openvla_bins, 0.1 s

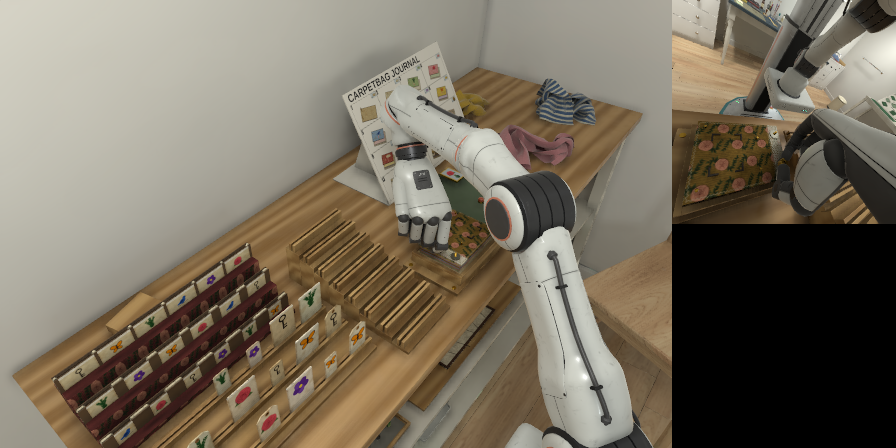R 201 43 1131, 5 76 65, 20 63 -75, 0, tips 24 51 154, 26 82 157, 9 64 89, -15 61 79, -31 59 72. Base. Camera 1634, -3 -76 -65

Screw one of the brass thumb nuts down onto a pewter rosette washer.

128 128 128 129 149 146 0 128 128 128 128 128 128 128 128 128 128 128 128 128 128 128 128 128 128
